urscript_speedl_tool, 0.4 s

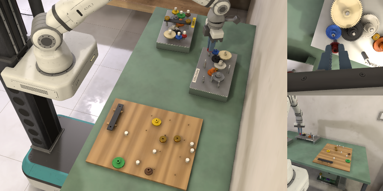R 297 952 1093, 0 100 0, 15 0 -99, 12. Base. Camera 1893, 0 76 65, 100 0 0

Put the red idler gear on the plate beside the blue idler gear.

speedl(in_tool([0.000, 0.000, 0.036, 0.00, 0.00, 0.00]), a=5)
rq_move(255)
set_base([0.000, 0.000, 0.000])
